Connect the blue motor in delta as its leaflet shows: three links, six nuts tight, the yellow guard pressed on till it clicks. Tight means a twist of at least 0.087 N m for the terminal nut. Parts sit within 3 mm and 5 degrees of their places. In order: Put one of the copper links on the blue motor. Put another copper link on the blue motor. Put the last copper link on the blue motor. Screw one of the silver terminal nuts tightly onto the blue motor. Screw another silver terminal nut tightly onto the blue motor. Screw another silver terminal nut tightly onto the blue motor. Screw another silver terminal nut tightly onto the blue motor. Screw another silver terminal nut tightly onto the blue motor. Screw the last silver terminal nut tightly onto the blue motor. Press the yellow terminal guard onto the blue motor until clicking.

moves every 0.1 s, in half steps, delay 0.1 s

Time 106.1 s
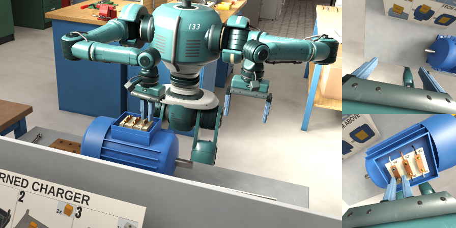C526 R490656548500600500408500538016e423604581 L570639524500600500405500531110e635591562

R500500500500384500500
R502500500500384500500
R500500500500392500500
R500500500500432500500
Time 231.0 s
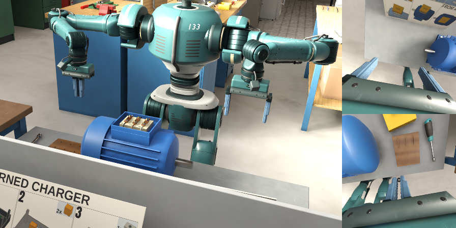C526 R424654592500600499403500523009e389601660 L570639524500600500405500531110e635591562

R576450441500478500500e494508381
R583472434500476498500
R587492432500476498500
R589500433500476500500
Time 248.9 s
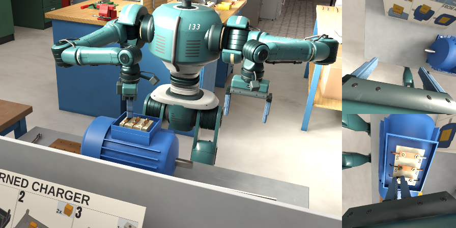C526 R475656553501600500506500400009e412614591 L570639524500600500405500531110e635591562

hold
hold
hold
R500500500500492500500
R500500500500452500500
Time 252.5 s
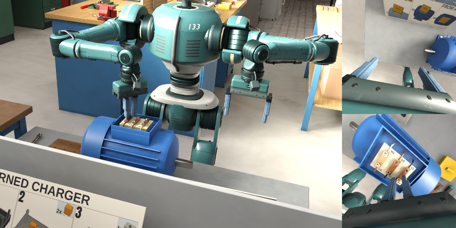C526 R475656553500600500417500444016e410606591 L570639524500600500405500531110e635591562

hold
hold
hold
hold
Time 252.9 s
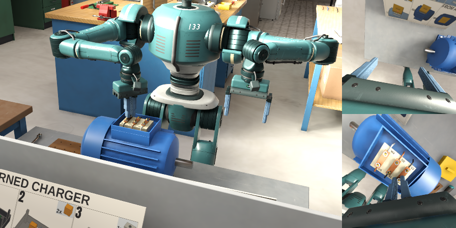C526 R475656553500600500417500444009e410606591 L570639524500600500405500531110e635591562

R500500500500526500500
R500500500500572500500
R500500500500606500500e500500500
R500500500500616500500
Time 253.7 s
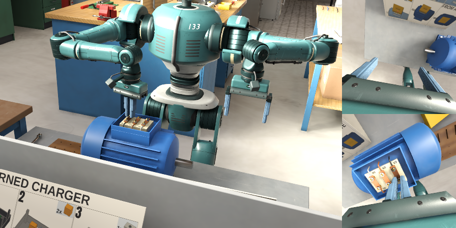C526 R475656553500600500420500559009e411607591 L570639524500600500405500531110e635591562

R500500500500616500500
R500500500500618500500
R500500500500616500500e500500500
R500500500500616500500
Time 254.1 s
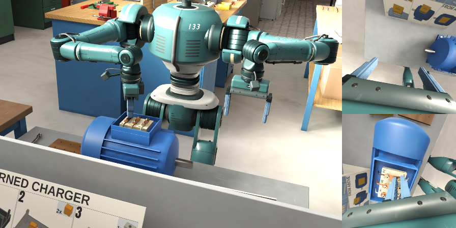C526 R475656553500600500494499600009e411609591 L570639524500600500405500531110e635591562

R500500500500616500500
R500500500500616500500
R500500500500618500500
R500500500500618500500
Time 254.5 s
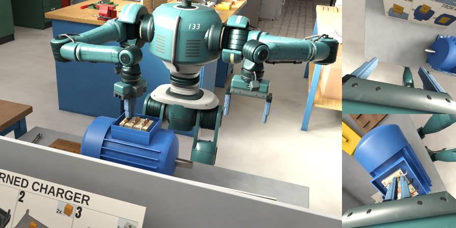C526 R475656553500600501572499569009e411609591 L570639524500600500405500531110e635591562

R500500500500616500500
R500500500500616500500
R500500500500616500500
R500500500500616500500
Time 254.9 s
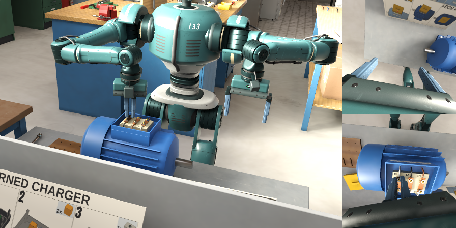C526 R475656553500600501599500489009e411612591 L570639524500600500405500531110e635591562

R500500500500616500500
R500500500500616500500
R500500500500616500500
R500500500500616500500e504506498
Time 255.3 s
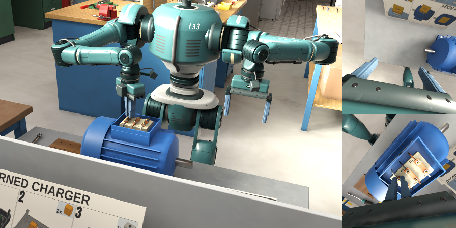C526 R475656553501600500556500417009e412614591 L570639524500600500405500531110e635591562

R500500500502592500500
R500500500500544500500
R500500500500512500510
R500500500500502500507
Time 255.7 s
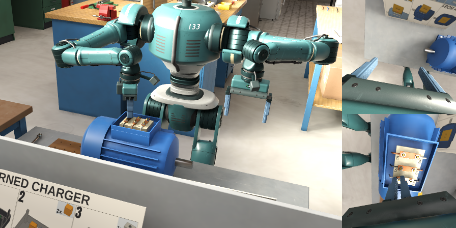C526 R475656553500600500507500400010e412615591 L570639524500600500405500531110e635591562

hold
hold
R500500500500472500500
R500500500500426500500
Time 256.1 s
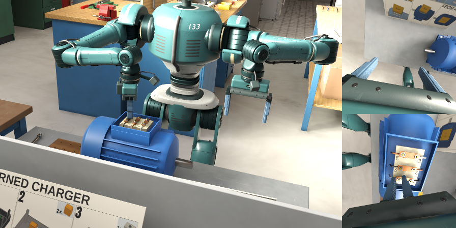C526 R475656553500600500509500400016e412615591 L570639524500600500405500531110e635591562

R500498500500396500500
R500500500500386500500
R500500500500384500500
R500500500500382500500
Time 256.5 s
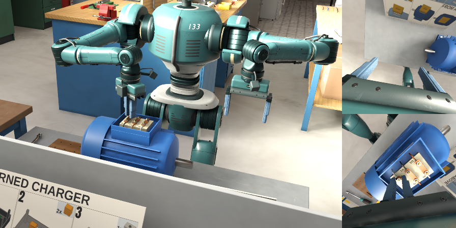C526 R475656553500600501575500434016e412613591 L570639524500600500405500531110e635591562

R500500500500382500500
R500500500500384500500
R500500500500384500500
R498500500500384500500
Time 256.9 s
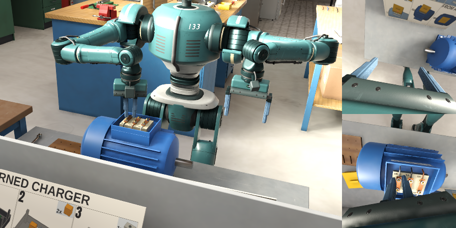C526 R475656553500600501599500515016e412611591 L570639524500600500405500531110e635591562

R498500500500384500500
R500500500500384500500
R502500500500384500500
R500500500500382500500
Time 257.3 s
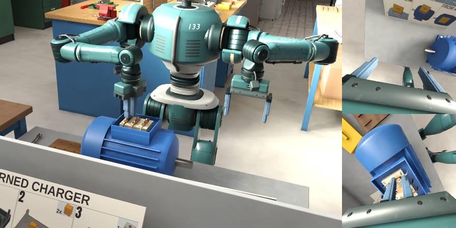C526 R475656553499600500543500590016e411609591 L570639524500600500405500531110e635591562

R500500500500382500500
R500500500500384500500
R500500500500384500500
R500500500500384500500
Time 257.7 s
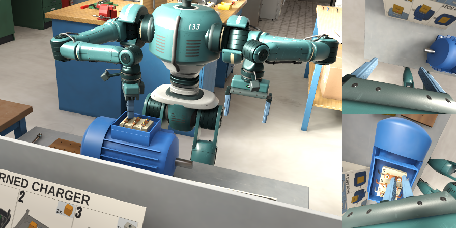C526 R475656553500600500468500595016e411608591 L570639524500600500405500531110e635591562

R500500500500384500500
R500500500502384500500
R500498500502384500500
R500498500500382500500
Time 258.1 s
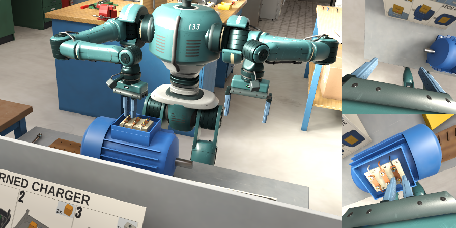C526 R475656553500600500407500536016e411607591 L570639524500600500405500531110e635591562

R500500500500382500500
R500502500500384500500
R500500500500410500500
R500500500500456500500
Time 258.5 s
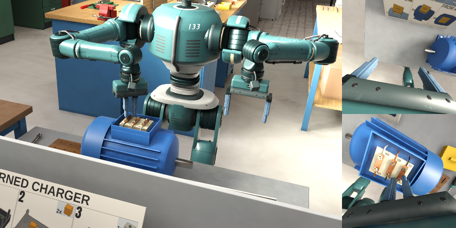C526 R475656553500600500411500454016e410606591 L570639524500600500405500531110e635591562

hold
hold
R500500500500500500484
hold
hold
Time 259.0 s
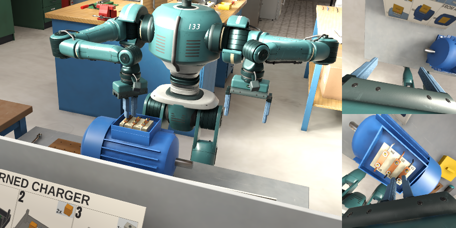C526 R475656553500600500417500444015e410606591 L570639524500600500405500531110e635591562

hold
R500500500500508500500
R500500500500548500500e502494498
R500500500500592500500
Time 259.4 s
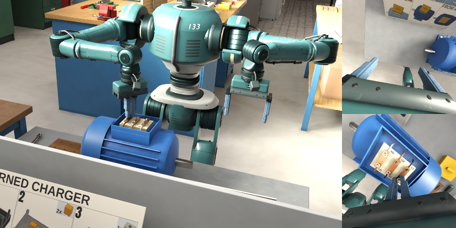C526 R475656553500600500416500446009e410606591 L570639524500600500405500531110e635591562

R500500500500612500500
R500500500500616500500
R500500500500618500500
R500500500500616500500
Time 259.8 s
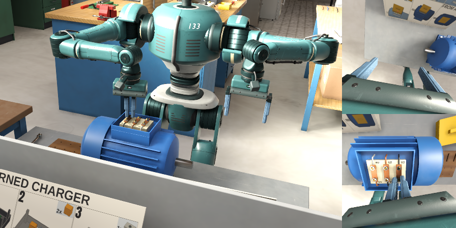C526 R475656553500600500402500520009e411606591 L570639524500600500405500531110e635590562

R500500500500616500500
R500500500500616500500
R500500500500616500500
R500500500500616500500
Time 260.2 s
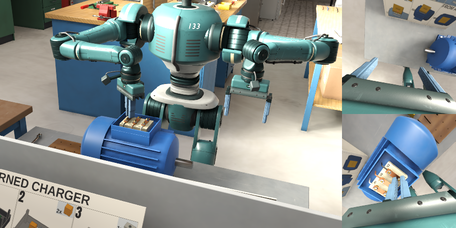C526 R475656553500600500452500588009e411608591 L570639524500600500405500531110e635590562

R500500500500616500500
R500500500500616500500e502500498
R500500500500618500500
R500500500500618500500
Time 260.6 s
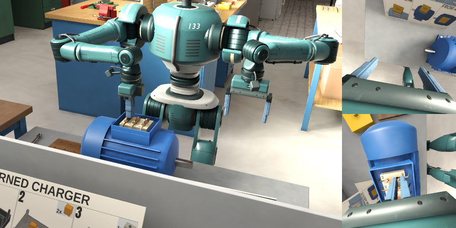C526 R475656553500600501536499593009e411609591 L570639524500600500405500531110e635590562

R500500500500616500500
R500500500500616500500
R500500500500616500500
R500500500500616500500
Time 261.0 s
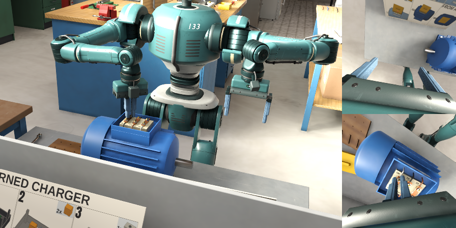C526 R475656553500600501595500532009e411611591 L570639524500600500405500531110e635591562

R500500500500616500500
R500500502500618500500
R500500500500616500500
R500500500500616500500
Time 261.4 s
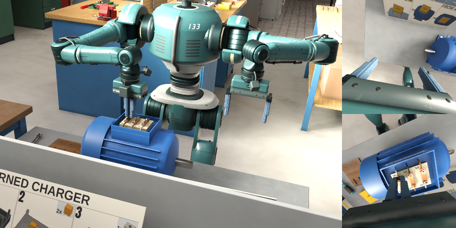C526 R475656553500600500585500448009e412613591 L570639524500600500405500531110e635591562

R500500500500616500500
R500500500500610500500e500502500
R500500500502570500500
R500500500500526500500
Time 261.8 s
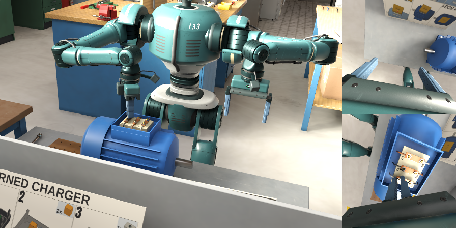C526 R475656553500600500518500402010e412614591 L570639524500600500405500531110e635591562

R500500500500506500500
hold
R500500500500500500510
R500500500500500500507
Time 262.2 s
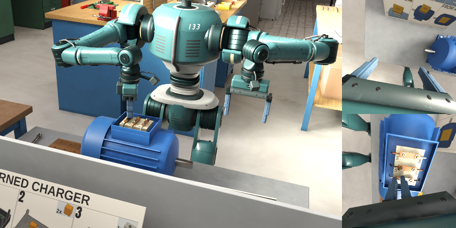C526 R475656553500600501507501400010e412614591 L570639524500600500405500531110e635591562

hold
hold
R500498500500500500505 L500500500502498500500
R500488500 L494500501502484502500
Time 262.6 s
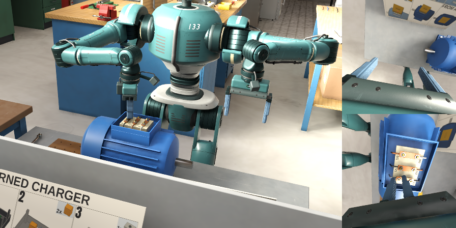C526 R475656553500600501507500400017e412614591 L570639524500600500405500531110e635591562

R500476500500500500514e498478496 L488500503502464504500
R496460500500496500500e490460499 L479498504503438506500
R484448496500492500515e483444504 L471498505507416509500
R459454492500480500500e476454518 L467496507511406509500
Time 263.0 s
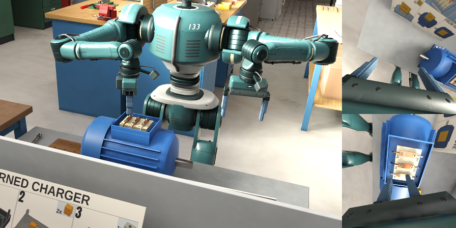C526 R474650553500600500509500400040e411610591 L567639525496600501400496497110e634591561

R431468485500466500508 L467496507513402509500
R410486479500456500500 L467498507515402508500
R400498478500450500507 L467498507518402506500
R396502477500448500500 L465496507518402506500e493490493
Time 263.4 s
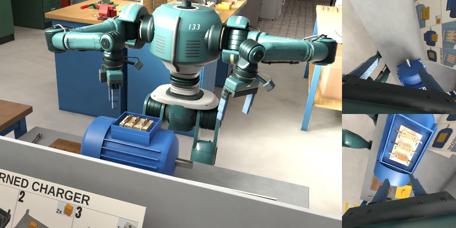C526 R459644549500600500535500406056e405603597 L559638526487599505428494430110e633590559

R396502477500448500506 L467498507519404506500e494490495
R396502477500448502500 L467498507524404504500e495496493
R398502478500446502506 L469498507526404505500e493496493
R398500478500446500500 L467496505528406503500
